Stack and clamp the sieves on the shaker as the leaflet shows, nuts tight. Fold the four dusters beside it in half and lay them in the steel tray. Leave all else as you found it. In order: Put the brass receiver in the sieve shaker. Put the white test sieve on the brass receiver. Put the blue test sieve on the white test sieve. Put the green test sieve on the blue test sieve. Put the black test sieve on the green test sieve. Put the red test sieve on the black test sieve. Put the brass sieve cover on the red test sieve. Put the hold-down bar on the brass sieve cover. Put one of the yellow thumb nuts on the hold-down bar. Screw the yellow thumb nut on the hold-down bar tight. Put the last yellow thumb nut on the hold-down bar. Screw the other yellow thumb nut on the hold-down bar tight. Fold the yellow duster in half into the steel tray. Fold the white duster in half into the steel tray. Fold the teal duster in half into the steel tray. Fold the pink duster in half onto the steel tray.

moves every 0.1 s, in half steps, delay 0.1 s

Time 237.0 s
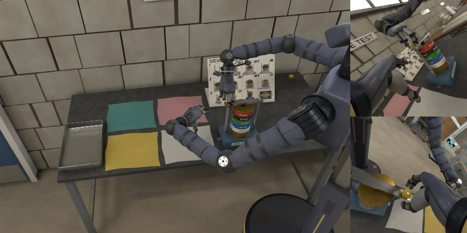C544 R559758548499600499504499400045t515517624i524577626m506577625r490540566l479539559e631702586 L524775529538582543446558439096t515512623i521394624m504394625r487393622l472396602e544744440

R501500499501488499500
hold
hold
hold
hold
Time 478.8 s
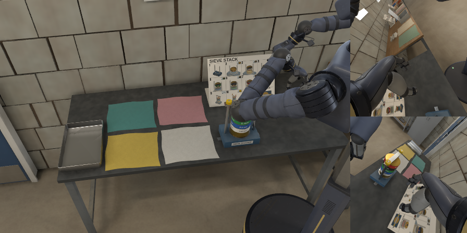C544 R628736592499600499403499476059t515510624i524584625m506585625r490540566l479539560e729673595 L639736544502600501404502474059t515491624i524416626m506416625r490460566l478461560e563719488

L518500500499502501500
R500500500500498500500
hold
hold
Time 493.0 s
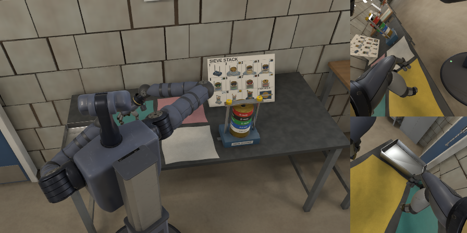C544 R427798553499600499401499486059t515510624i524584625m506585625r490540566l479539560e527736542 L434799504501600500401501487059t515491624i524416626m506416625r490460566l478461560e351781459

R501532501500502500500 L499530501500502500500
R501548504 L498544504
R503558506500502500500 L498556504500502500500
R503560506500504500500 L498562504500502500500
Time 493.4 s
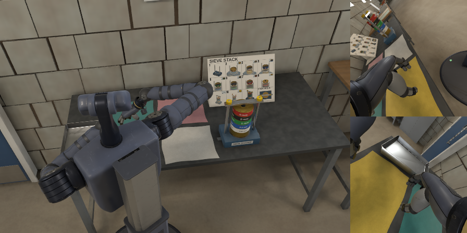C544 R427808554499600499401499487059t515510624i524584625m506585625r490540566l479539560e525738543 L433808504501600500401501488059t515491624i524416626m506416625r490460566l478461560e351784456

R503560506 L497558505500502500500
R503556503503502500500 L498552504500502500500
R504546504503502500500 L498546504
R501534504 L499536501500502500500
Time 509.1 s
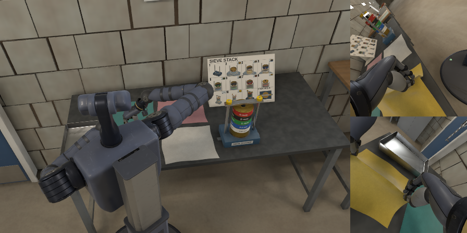C544 R428807556498600500400498490000t516537624i523552625m506549624r490543556l478541551e527737542 L433807506503600500401503490000t516467624i523455624m505456624r490458556l478458551e351783457

R500468500 L500468497
R500464500 L500464497
R500462500 L500462500
R500462500 L500462500
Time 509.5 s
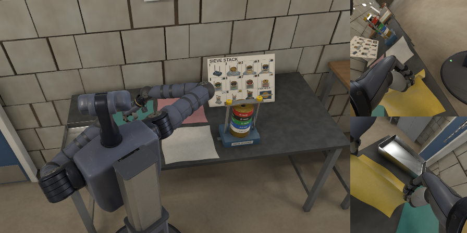C544 R428800556498600500400498490000t516537624i523552625m506549624r490543556l478541551e528736541 L433800506503600501401503490000t516467624i523455624m505456624r490458556l478458551e351780460

R500462500 L501462499
R500462500 L500462500
R499462499 L499462499e489470518
R499462499 L500462500e482458522
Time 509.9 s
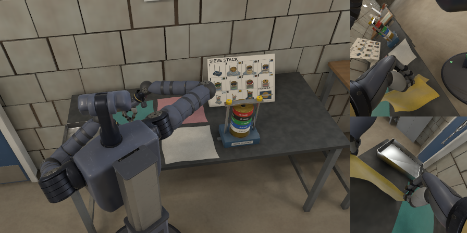C544 R428791556498600500400498490000t516537624i523552625m506549624r490543556l478541551e529734541 L433792506503600500401503490000t516467624i523455624m505456624r490458556l478458551e350776464

R500462500 L500462500e486464518
R500464503 L500464500e488464516
R500468500 L501468499e481458515
R500474500 L499476499e488468511
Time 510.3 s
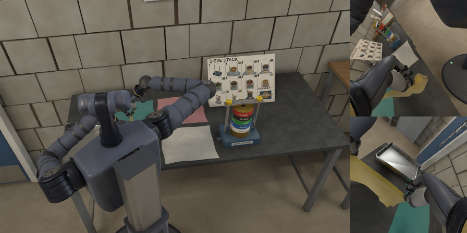C544 R428783556498600500400498490000t516537624i523552625m506549624r490543556l478541551e529733540 L433784506502600501401503490000t516467624i523455624m505456624r490458556l478458551e346766468

R500480500 L499480499
R500488500 L500486500
R500494500 L500494500
hold
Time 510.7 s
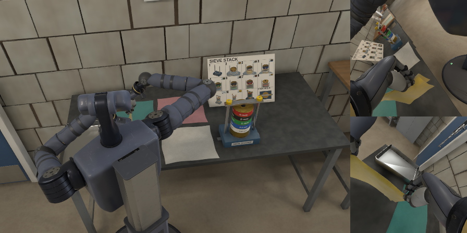C544 R428780556498600500400498490000t516537624i523552625m506549624r490543556l478541551e529732540 L433780506503600500401503490000t516467624i523455624m505456624r490458556l478458551e346764469

hold
hold
hold
hold
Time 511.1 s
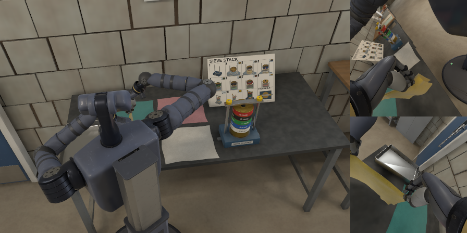C544 R428780556498600500400498490000t516537624i523552625m506549624r490543556l478541551e529732540 L433780506503600500401503490000t516467624i523455624m505456624r490458556l478458551e346764469

hold
hold
hold
hold
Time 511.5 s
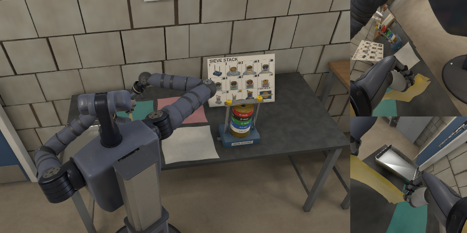C544 R428780556498600500400498490000t516537624i523552625m506549624r490543556l478541551e529732540 L433780506503600500401503490000t516467624i523455624m505456624r490458556l478458551e346764469

hold
hold
hold
hold
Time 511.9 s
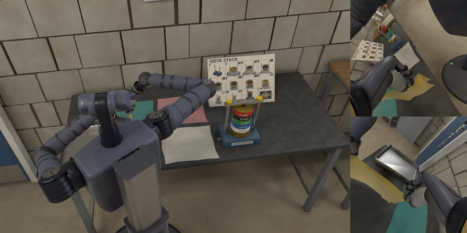C544 R428780556498600500400498490000t516537624i523552625m506549624r490543556l478541551e529732540 L433780506503600500401503490000t516467624i523455624m505456624r490458556l478458551e346764469

hold
hold
hold
hold
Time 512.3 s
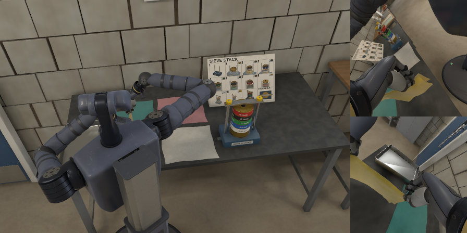C544 R428780556498600500400498490000t516537624i523552625m506549624r490543556l478541551e529732540 L433780506503600500401503490000t516467624i523455624m505456624r490458556l478458551e346764469

hold
hold
hold
R486496505 L488496505
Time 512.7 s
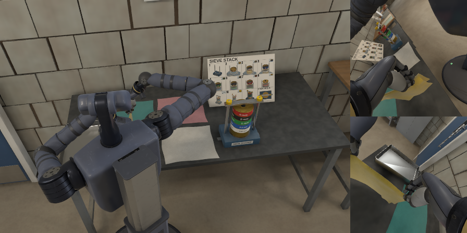C544 R428780556498600500400498490000t516537624i523552625m506549624r490543556l478541551e529732540 L433780506503600500401503490000t516467624i523455624m505456624r490458556l478458551e346764469

R471494513 L474494513
R456492520500498500500 L459492520500498500500
R446492524 L453490526
R443490524500498500500e444508537 L449490527500498500500
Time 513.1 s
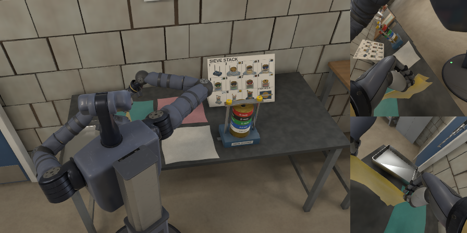C544 R421778559498600500401498490000t516537624i523552625m506549624r490543556l478541551e521735547 L426778509502600500401503489000t516467624i523455624m505456624r490458556l478458551e342763467

R443490524e444504534 L449490527500496500500
R443490524501498501500 L450490526
R443490524501496501500 L450490526500498500500
R442490522 L448492523
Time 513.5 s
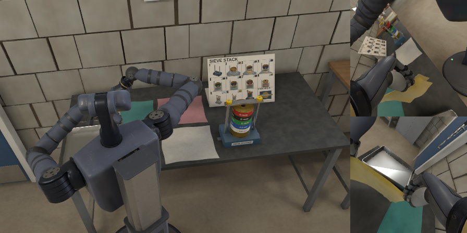C544 R408776564498600500401498488000t516537624i523552625m506549624r490543556l478541551e508736554 L415776515503600501401503488000t516467624i523455624m505457624r490458556l478458551e338761465

R442492520500498500500 L445494517499498501500
R441496512 L443496508
R439498504 L443498503
R439500498 L442502495
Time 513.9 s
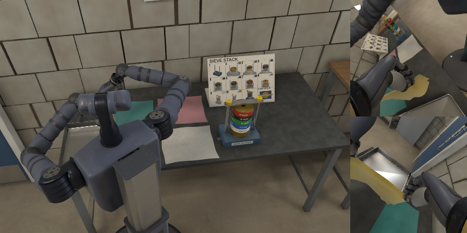C544 R395775568498600499401498486000t516537624i523552625m506549624r490543556l478541551e495738558 L403775518502600500401502486000t516467624i523455624m505457624r490458556l478458551e333759461

R438502494e448496511 L444504491
R440504493 L444504491
R442506493 L444506491
R451512493 L454514493
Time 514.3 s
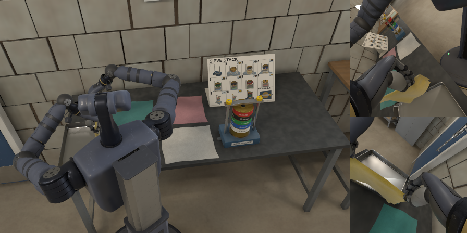C544 R382776566498600499401498486000t516537624i523552626m506549624r490543556l478541551e482738560 L390776517502600500401502486000t516467624i523455624m505457624r490458556l478458551e328760454

R461520495 L465520494
R476522497 L480520496
R490520498 L490518498
L497512500
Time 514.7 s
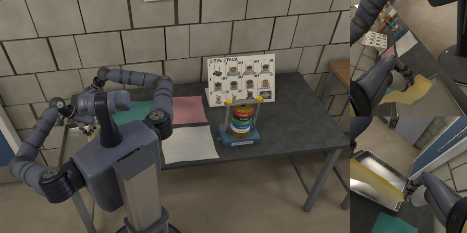C544 R374780565498600499401498486000t516537624i523552625m506549624r490543556l478541551e477740560 L384780516503600500401502487000t516467624i523455624m505457624r490458556l478458551e326762451

R500502500
hold
R500500500
hold
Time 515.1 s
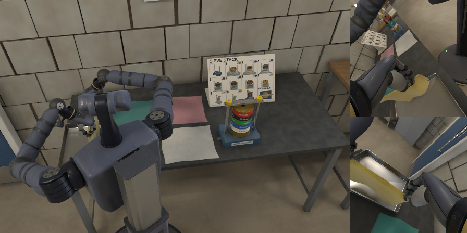C544 R374781565498600500401498486000t516537624i523552625m506549624r490543556l478541551e477740560 L383781516502600500401502487000t516467624i523455624m505457624r490458556l478458551e326762451

hold
hold
hold
hold
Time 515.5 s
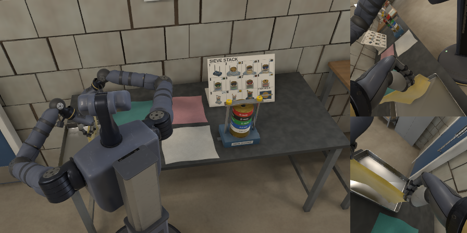C544 R374781565498600500401498486000t516537624i523552625m506549624r490543556l478541551e477740560 L383781516502600500401502487000t516467624i523455624m505457624r490458556l478458551e326762451

hold
hold
hold
hold
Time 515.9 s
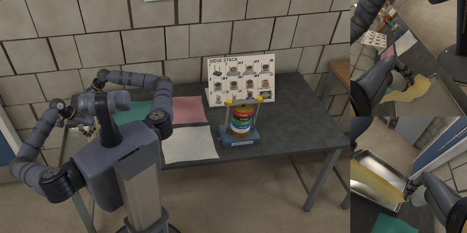C544 R374781565498600499401498486000t516537624i523552625m506549624r490543556l478541551e477740560 L383781516502600500401502487000t516467624i523455624m505457624r490458556l478458551e326762451

hold
hold
hold
hold
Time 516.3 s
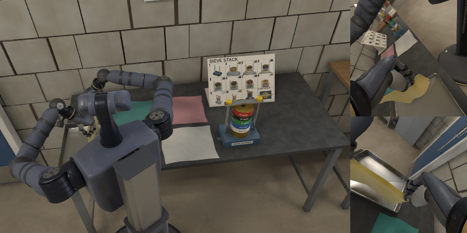C544 R374781565498600500401498486000t516537624i523552625m506549624r490543556l478541551e477740560 L383781516502600500401502487000t516467624i523455624m505457624r490458556l478458551e326762451

hold
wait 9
R500510500 L499508499
R499520501 L499520499
R497530500 L496530498
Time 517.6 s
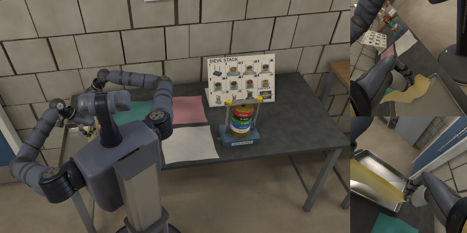C544 R374782565498600499401498486000t516537624i523552625m506549624r490543556l478541551e477741560 L383782516502600500401502487000t516467624i523455624m505457624r490458556l478458551e326763450

R493534498 L493536498
R486536499 L489536497
R480534499 L483534496
R476530497 L475532496
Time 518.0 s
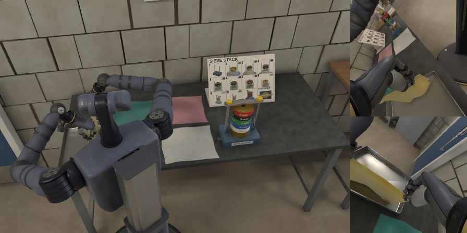C544 R372790565498600499401498486000t516537624i523552625m506549624r490543556l478541551e474745559 L381790516502600500401502487000t516467624i523455624m505457624r490458556l478458551e326767447

R475530496 L472528496
R472526496 L472526496
R470524497 L471526494
R469524496 L469524496
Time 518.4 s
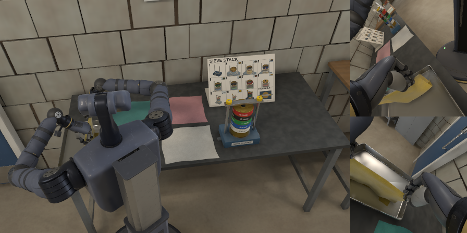C544 R367795564498600499401498486000t516537624i523552625m506549624r490543556l478541551e470747559 L376796515502600500401502487000t516467624i523455624m505457624r490458556l478458551e325768444

R469526496e469506496 L469524496
R470526497 L471526494
R470524497 L471526494
R472526496 L472526496
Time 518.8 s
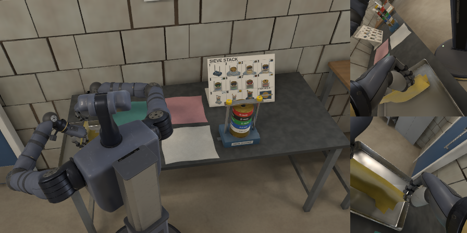C544 R359802563498600499401498486000t516537624i523552626m506549624r490543556l478541551e461750557 L368802514502600500401502487000t516467624i523455624m505457624r490458556l478458551e324770440

R470526497 L472526496
R470526497 L472528496
R472526496 L472528496
R472528496 L472528496
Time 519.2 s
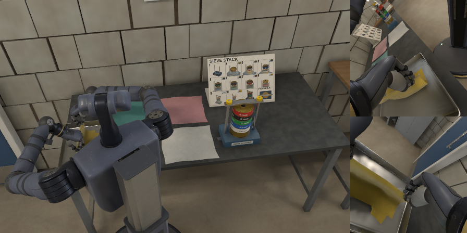C544 R352808562498600499401498486000t516537624i523552626m506549624r490543556l478541551e454753555 L362808513502600500401502487000t516467624i523455624m505457624r490458556l478458551e324772437

R473528497 L472526496
R473528497 L472528496e495500488
R475528496 L475530496e496500490
R476530497 L475530496
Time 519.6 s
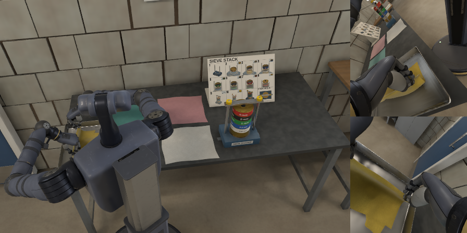C544 R346814561498600499401498486000t516537624i523552626m506549624r490543556l478541551e447756551 L356815512502600500401502487000t516467624i523455624m505457624r490458556l478458551e323772435

R476530497 L476530494
R479528497 L480528496
R483524499 L482524498
R486518499 L487518498
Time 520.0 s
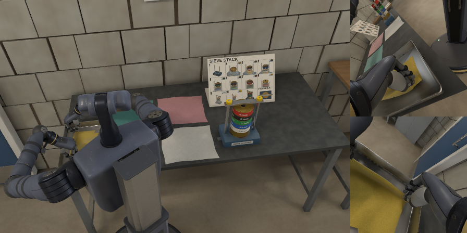C544 R342821561498600499401498486000t516537624i523552626m506549624r490543556l478541551e441759548 L351821512502600500401502487000t516467624i523455624m505457624r490458556l478458551e324773434

R492512500 L493512498
R497506500 L496506498
hold
hold
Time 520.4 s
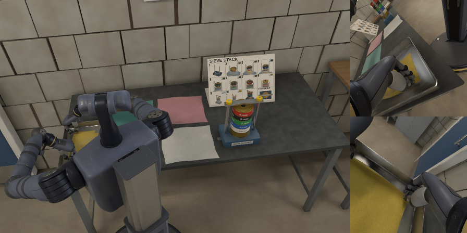C544 R340823561498600499401498486000t516537624i523552626m506549624r490543556l478541551e439760546 L349823511502600500401502487000t516467624i523455624m505457624r490458556l478458551e324774434

hold
Lm500507495r500499500
Rt501514495i499494497m500497498r500499502l500499501 Lt500483494i499502499m501500498r500500502l500501501
Rt499501499i500505499m500508500r500497504l501498505 Lt499495498i501490501m501487500r500501503l501503503
Rt499492501i501515501m500515501r500498508 Lt499504500i501484502m501480502r500502508l501502507
Rt498489501i500513500m500515501r500499507l500499504 Lt498508501i501481502m500481502r500501505
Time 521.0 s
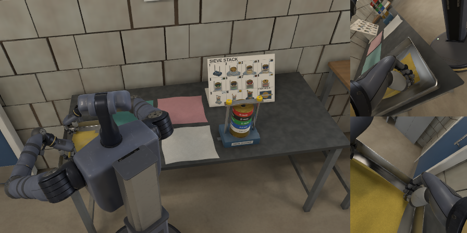C544 R340823561498600500401498486003t516538623i523556625m506556624r490540560l479539555e439760546 L349823511502600500401502487001t516463623i524447625m506446624r490459560l479461554e324774434

Li500486500m500487501l500500505
Rt500495501r500500502l500500502 Li499494499m500495500r500500502l500500502
Rt500499500r500500502 Lt500501500i499499499m500499500r500500502
Rm500504501 Lm500501500r500500502l500500501
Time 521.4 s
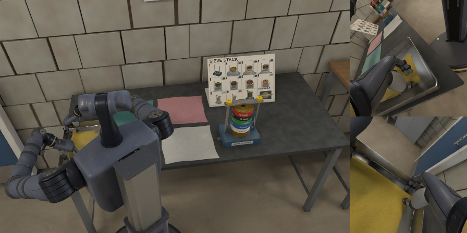C544 R340823561498600500401498487021t515528625i523566625m506563625r490540566l478539557e440760547 L349823511502600500401502487023t515472624i524434625m506434625r490459564l479461559e324774434

Rm500505501r500500501l500500502 Lr500500502
Lr500501501
Ri500499500 Lr500501501
Rm500505501l501500501
R496498498 L500498500
R495486497m500505501 L497486500
R495470497 L497472500
